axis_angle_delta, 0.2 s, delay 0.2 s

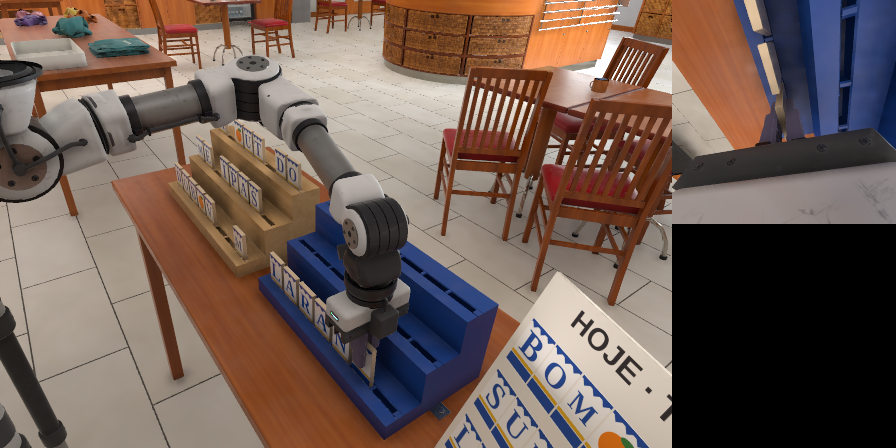R 583 -348 73, 0 0 -100, 100 0 0, 7. Base. Camera 269 -709 592, 49 69 -52, 82 -57 2

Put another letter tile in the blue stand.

position: 0.0 0.0 -1.2; rotation: -0.87 -0.49 0.04 0.1; gripper: 0.0
